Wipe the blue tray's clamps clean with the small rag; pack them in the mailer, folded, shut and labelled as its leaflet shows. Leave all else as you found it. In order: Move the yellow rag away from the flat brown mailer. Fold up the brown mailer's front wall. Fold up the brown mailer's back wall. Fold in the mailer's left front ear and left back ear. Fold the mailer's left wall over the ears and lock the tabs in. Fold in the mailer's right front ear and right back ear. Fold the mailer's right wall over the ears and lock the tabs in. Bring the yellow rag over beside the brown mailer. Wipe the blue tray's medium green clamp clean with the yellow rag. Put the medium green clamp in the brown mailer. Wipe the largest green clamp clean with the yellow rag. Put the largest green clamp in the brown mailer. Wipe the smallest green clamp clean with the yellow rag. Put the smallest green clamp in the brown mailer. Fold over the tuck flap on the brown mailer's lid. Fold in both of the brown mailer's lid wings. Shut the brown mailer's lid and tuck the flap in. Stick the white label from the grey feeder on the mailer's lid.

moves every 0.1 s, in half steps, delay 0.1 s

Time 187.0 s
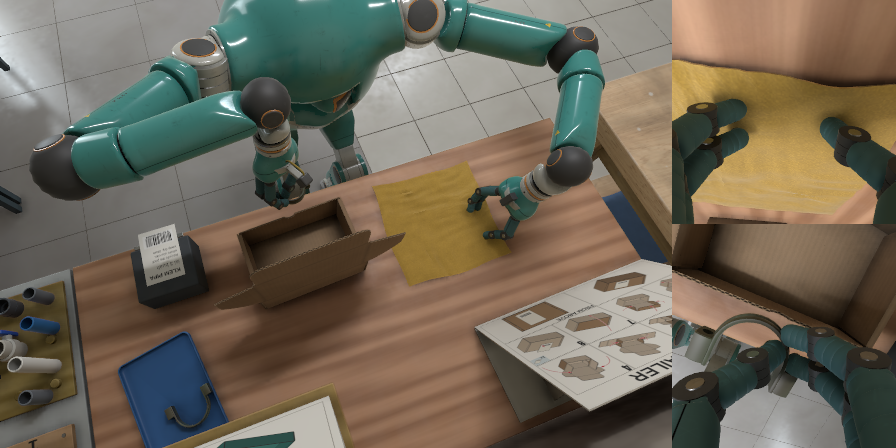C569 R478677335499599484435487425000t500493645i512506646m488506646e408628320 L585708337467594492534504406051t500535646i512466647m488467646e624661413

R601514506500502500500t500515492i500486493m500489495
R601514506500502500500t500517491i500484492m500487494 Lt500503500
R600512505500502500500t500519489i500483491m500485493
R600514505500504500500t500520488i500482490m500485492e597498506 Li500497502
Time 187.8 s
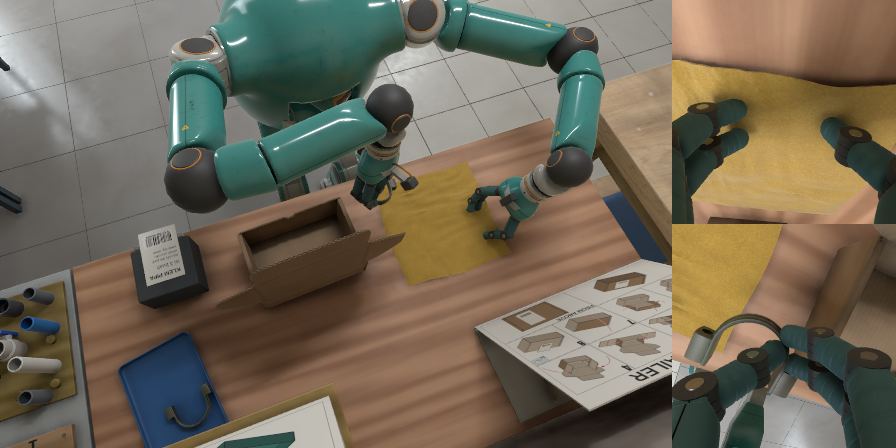C569 R522683338497599484432486428000t500493644i512505646m488506646e455628318 L585708337467594493534505406051t500535646i512467647m488467646e624661412

R600514505500502500500
R598514505499502498500
R594518505499502498500 Lt500502500
R575534503 Li500497501
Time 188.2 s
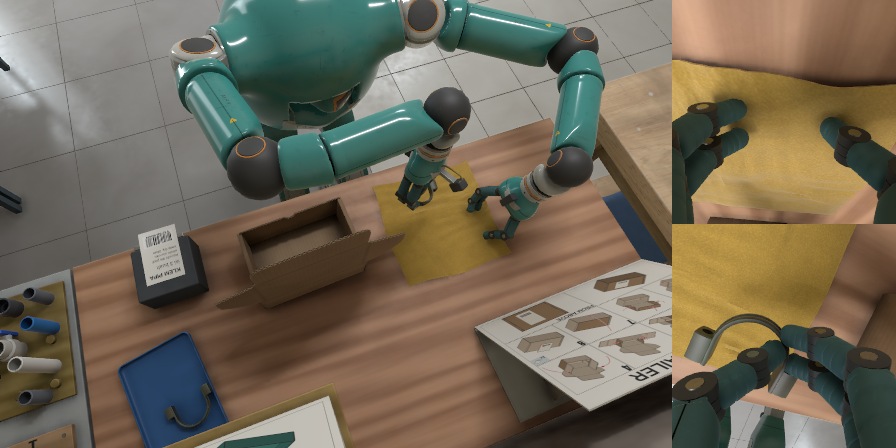C569 R544686339496599484431486429000t500493644i512505646m488506646e475631325 L585708337467594493534505406051t500534646i512466647m488467646e624661413

R552552501500502500500
R526564498t500517491i500484492m500487494 Lt500501500
R508566498499500498500t500513493i500487494m500490496
R501562497
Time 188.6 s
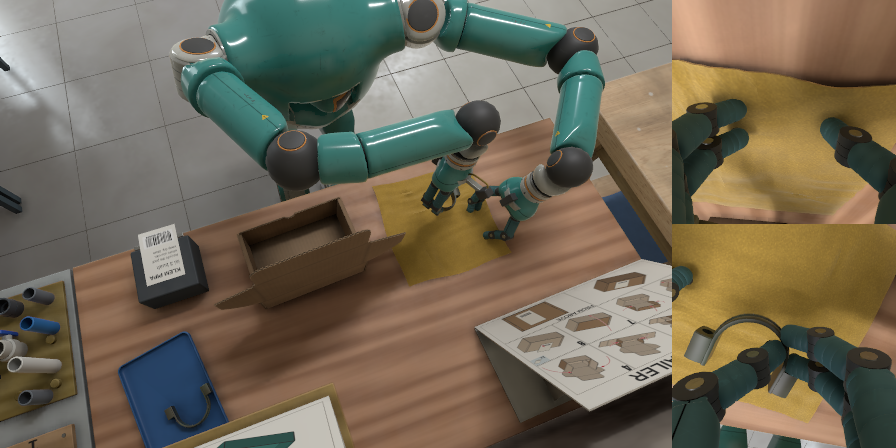C569 R555696340495599484430485430000t500493644i512505646m488506646e486637331 L585708337467594493534505406051t500535645i512466646m488467646e624661412

R502550499 Lt500501501i500498502
R502538499t500514493
R502526499
R501514497
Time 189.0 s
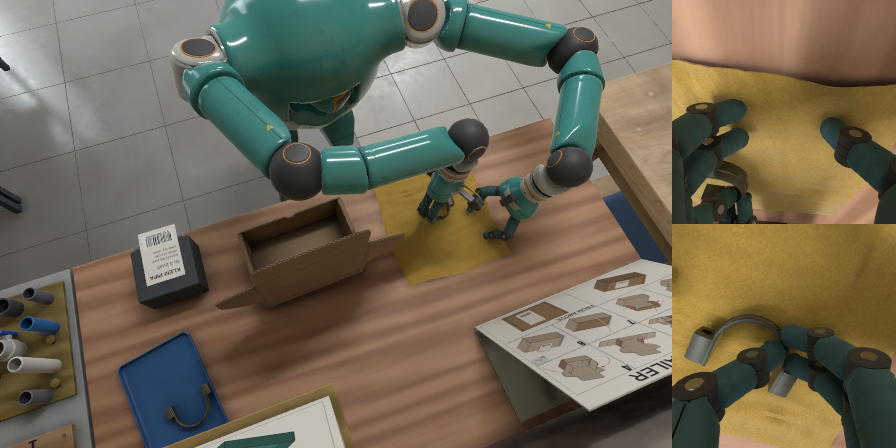C569 R556707340496599484430486430000t500493645i512505646m488506646e486643329 L585708337467594493534505406051t500534645i512466646m488467646e624661413

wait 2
Li500499502
hold
R500506500
R492510502 Lt500500501
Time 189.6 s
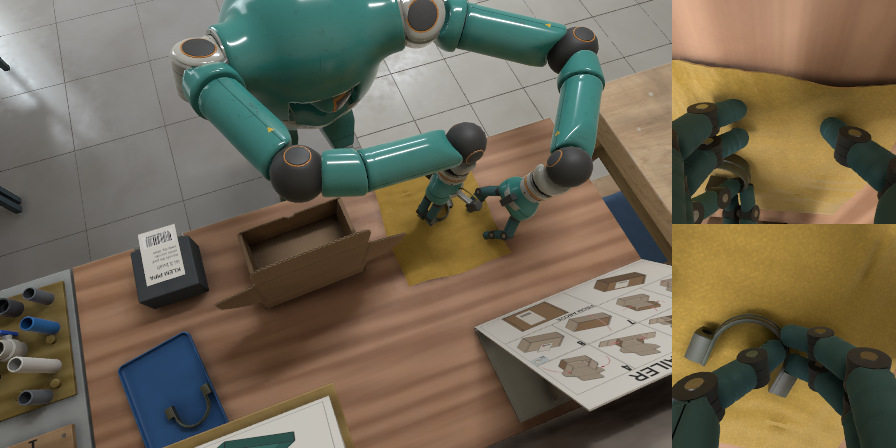C569 R556709340496599484430486430000t500493645i512505646m488506646e486644329 L585708337467594493534505406051t500535646i512466647m488467646e624661413

R458508509e471490476
R421504516
R406504521t500515492i500486493m500489494
R418500520t500517491i500484492m500487494
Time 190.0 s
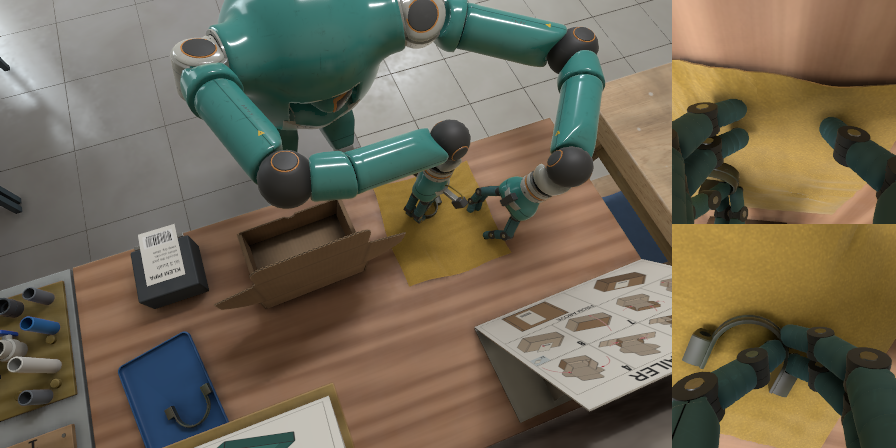C569 R544710343497599483430486430000t500493645i512505646m488506646e476642322 L585708337467594493534505406051t500534646i512466647m488467646e624661413

R486488503t500519489i500483491m500485493 Lt500501500
R561478484t500520489i500482491 Li500500501
R598488477t500518491i500484492m500487494
R593508477t500515493i500486493m500489495
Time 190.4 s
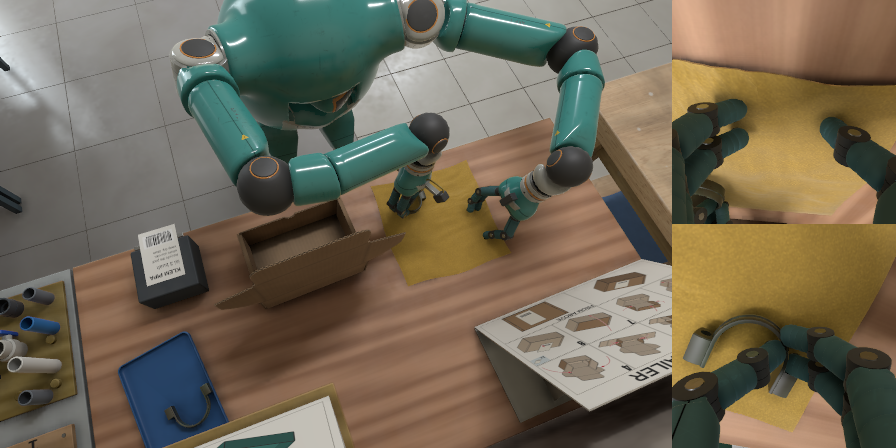C569 R543707343497599484430486430000t500493644i512505646m488506646e477641323 L585708337467594493534505406051t500534646i512467647m488467646e624661413

R557518484t500517491i500485492m500487494
R513518496t500519489i500483491m500486493 Lt500500499
R463512507t500518490i500484492 Lt500500499
R423504515t500513493i500487494m500490495 Lt500499500
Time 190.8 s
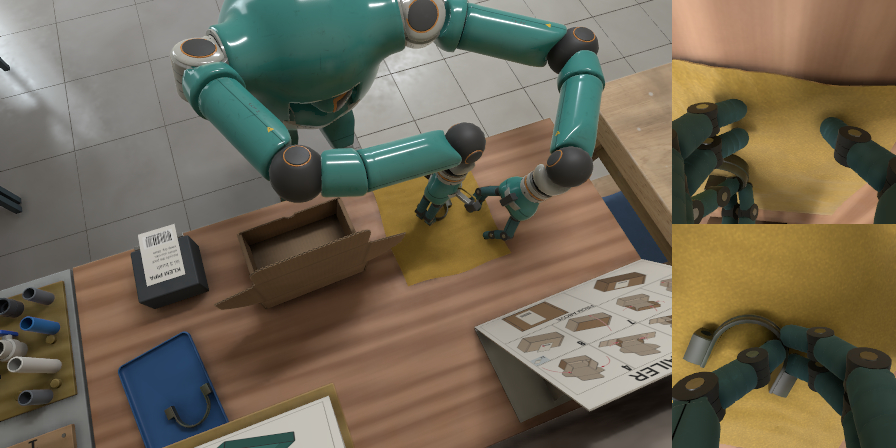C569 R555710340496599484430486430000t500493645i512505646m488506646e486644329 L585708337467594493534505406051t500535645i512466647m488467646e624661413

R406502521t500514493m500489495
R410504521t500517491i500485492m500487494
R444504514t500519490i500483491m500485493
Rt500520488i500482490m500485492
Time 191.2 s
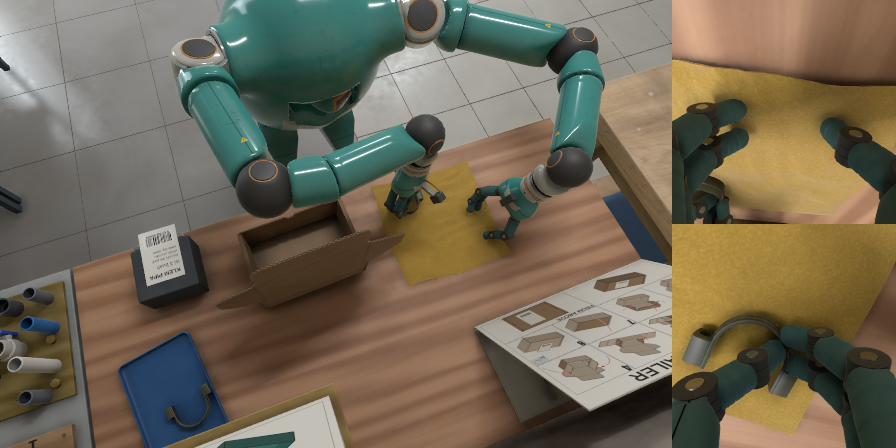C569 R536710345497599483430486430000t500493645i512505646m488506646e473642320 L585708337467594493534505406051t500535645i512466646m488467646e624661412

Rt500520489 Lt500499501
Ri500482491
R510500497
R543490488e528492517 Li500501501
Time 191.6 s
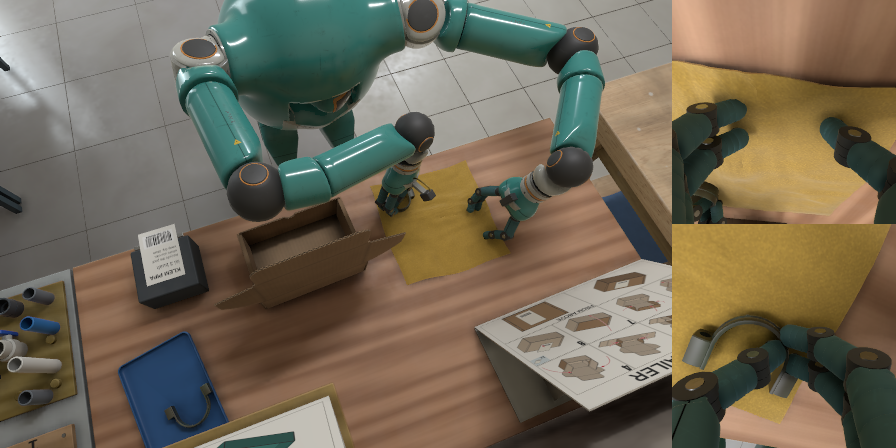C569 R534710345497599484430486430000t500493644i512505646m488506646e471642320 L585708337467594493534505406051t500534645i512466646m488467646e624661413

R581480478t500517491i500484492m500487494
R600490476t500513494i500487494m500490496
R593508477t500514493i500486493m500489495
R557516485t500517491i500485492m500487494
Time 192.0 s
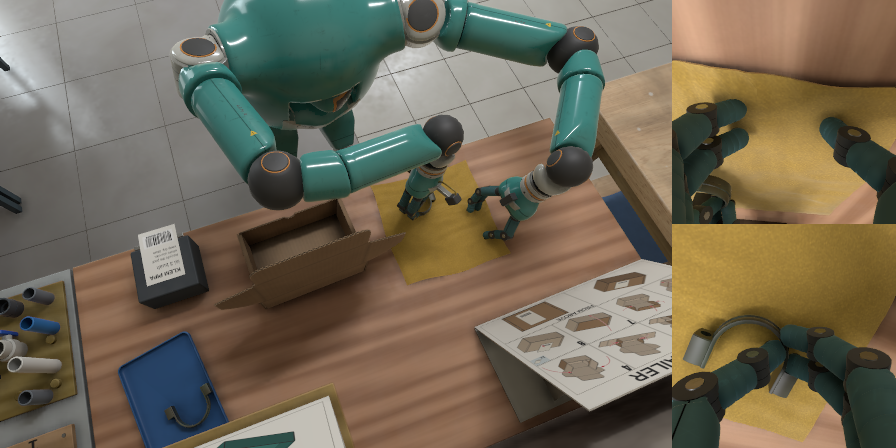C569 R548707342496599484430486430000t500493645i512505646m488506646e481642325 L585708337467594493534505406051t500534646i512466646m488467646e624661413

R513516496t500519489i500483491m500485492
R463512507t500518490i500484492m500486493
R424506517t500513493i500487494m500490495 Li500502501
R406504521t500514493m500489495
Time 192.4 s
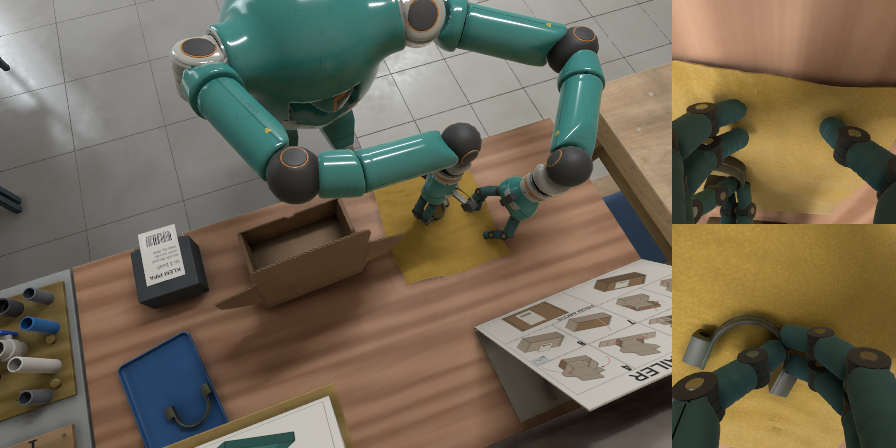C569 R552710341496599484430486430000t500493644i512505646m488506646e483643327 L585708337467594492534505406051t500534646i512466646m488467646e624661413

R408504521t500517491i500485492m500487493
R442504513t500519490i500483491m500485493 Lt500499500i500502502
Rt500520489i500482490m500485492
Ri500482491
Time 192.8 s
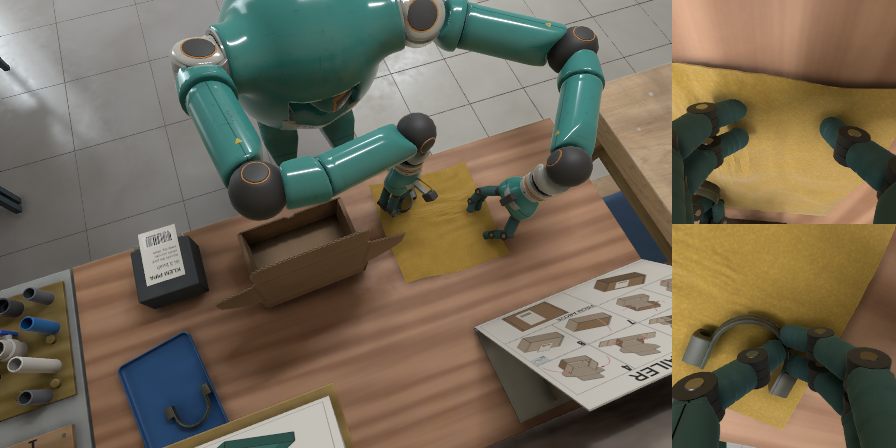C569 R534710345497599483430486430000t500493644i512505646m488506646e471641320 L585708337467594493534505406051t500534646i512466646m488467646e624661413

hold
R507502496 Li500502501
R541494489
R580488481
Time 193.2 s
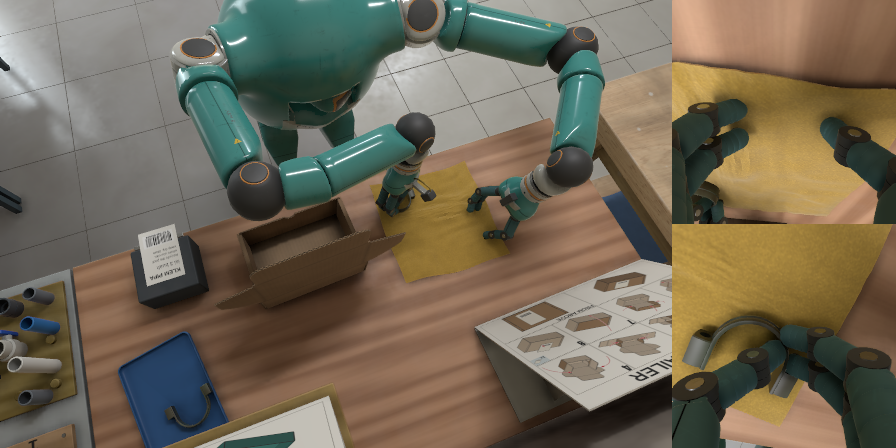C569 R535709345497599484430486430000t500493644i512505646m488506646e473642321 L585708337467594493534505406051t500534646i512467647m488467646e624661413

R598496477t500514493i500486493m500489495
R591510476
R557516484t500516491i500484492m500487494
R515518495t500519490i500483491m500485493
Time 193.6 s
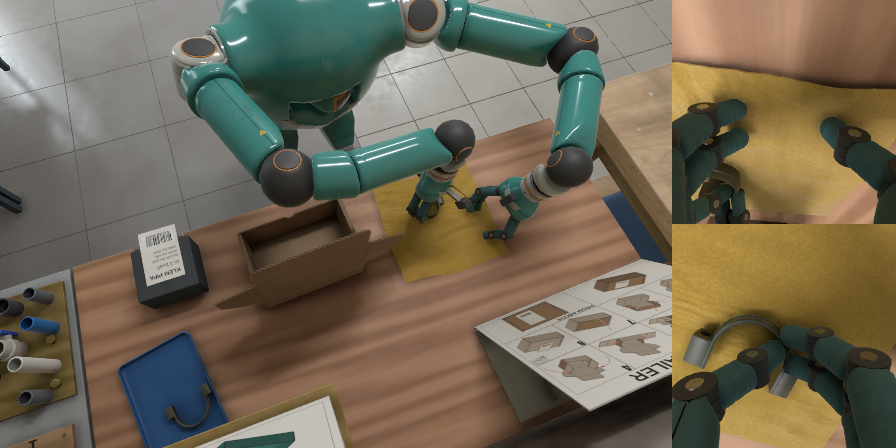C569 R553709341496599484430486430000t500493645i512505646m488506646e484644328 L585708337467594493534505406051t500534646i512467647m488467646e624661412

R463514507t500517491i500484492m500486493
R421512516t500518490i500483491m500485492
R401512521t500519489i500482490m500484492e432484457 Le500506500
R409510520 Lt500498500
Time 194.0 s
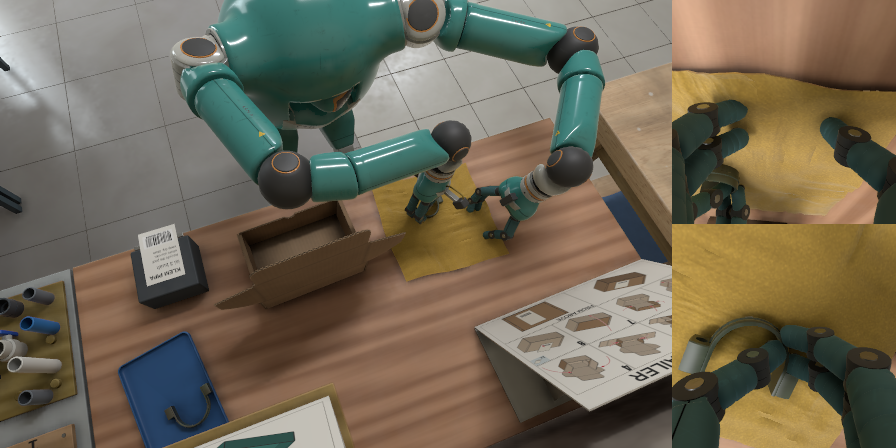C569 R547710342497599483430486430000t500493644i512505646m488506646e480643325 L585708337466594493534505406051t500534646i512467647m488467646e624661413

R475498503t500520488i500484491
R544488485
R589492477 Li500504501
R591506478t500515493i500488495m500489495 Lt500501500i500504500
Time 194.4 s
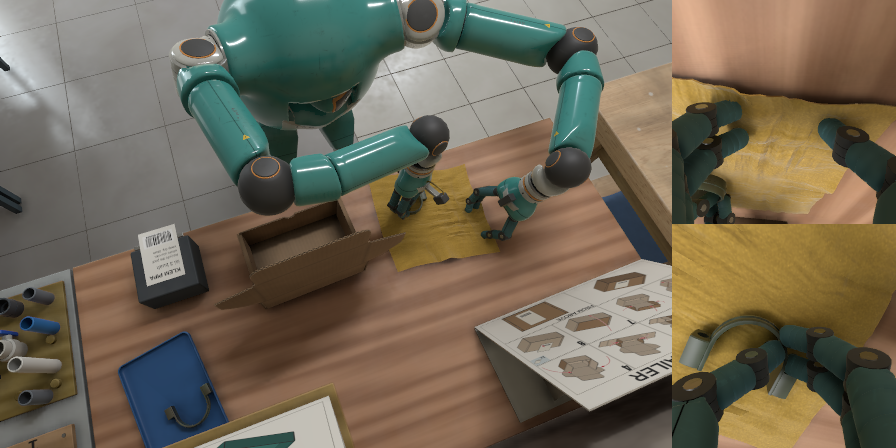C569 R542709343497599484430486430000t500493644i512505646m488505646e477641323 L584708336466594493535506406050t500533645i512465647m488467646e623661412

R557516485t500516492i500487494m500488494
R513518496t500519490i500485493m500487493 Li500505500
R463512507t500517491i500486493m500487494
R423512515t500518490i500484492m500486493
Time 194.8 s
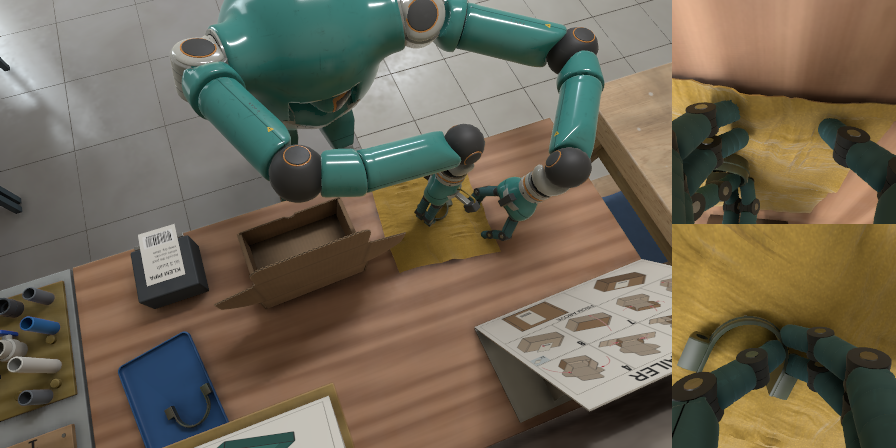C569 R554710340497599484430486430000t500493644i512505646m488506646e484644327 L584708337466594493534505406050t500533645i512466646m488467646e624661412

R403512520t500520489i500483491m500484492
R401512520m500485492 Li500505501
R434512515 Lt500502501
hold
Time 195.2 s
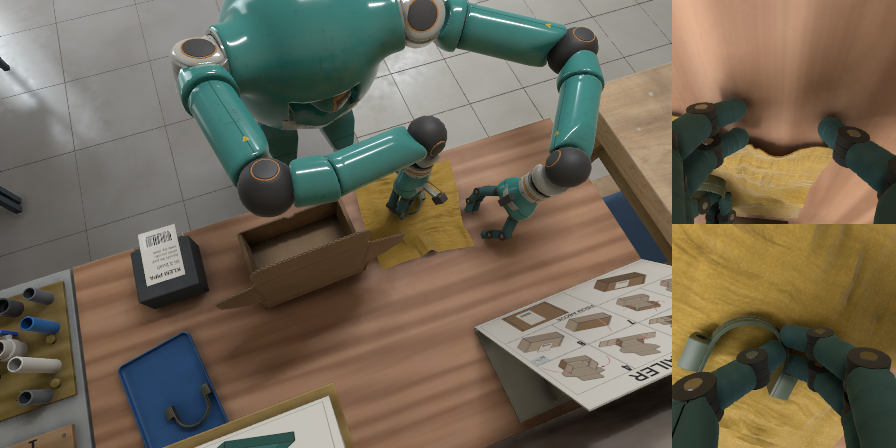C569 R537710344498599483430486430000t500493644i512505646m488505646e473642321 L584708337466594493534505406049t500533645i512466646m488467646e624661412

hold
R496510500 Lt500502501
R496508500 L505518502t500507501i500501501m500496501
R497492499 L505500502t500509501i500499501m500495501
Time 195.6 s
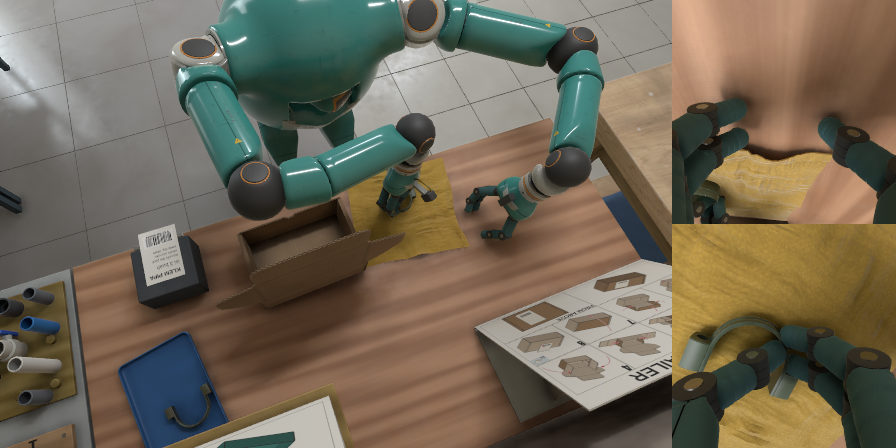C569 R534710345497599483430486430000t500493644i512505646m488506646e471642320 L584708337466594493534505406049t500533645i512466647m488467646e624661412

R499472498501502502500 L502480499501502497500t500510500i500498500m500496500
R501460502500512500500t500518491i500485493m500486494 L487462495499512494500t500508500i500497500
R497460508500526500500t500514493i500488494m500490495 L471460496497524490500t500500499i500496500
R496474511500538500500 L462478494496534487500t500497500i500497500
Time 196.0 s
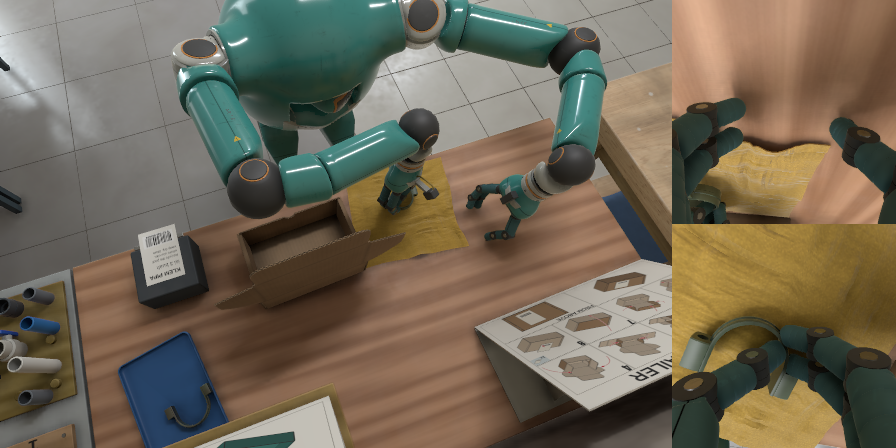C569 R534705345496599484428486433000t500493644i512505646m488506646e471639320 L584704337468595494531505405062t500542646i512465647m488463647e623659411

R497488512500546500500t500514493i500488494e510482511 L459496493495540485500
R496494515500548500500 L456504492497544484500
R497494517500548500500 L457504494496544482500
R496494515500548500500 L455504495496544482500
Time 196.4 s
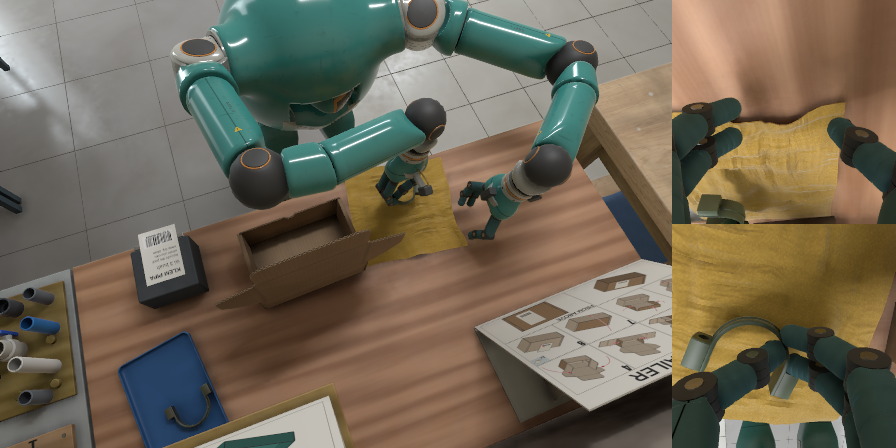C569 R534701348491599486410486459000t500493644i512505646m488506646e473635322 L575702335478598499503500400060t500540646i512462647m488462647e620660402

R495494513500548500500 L455506495496544482500
R496494515501548502500 L454504493494544483500
R496494515500546500500 L457506494495542485500
R497496512500540500500 L465512497497536486500
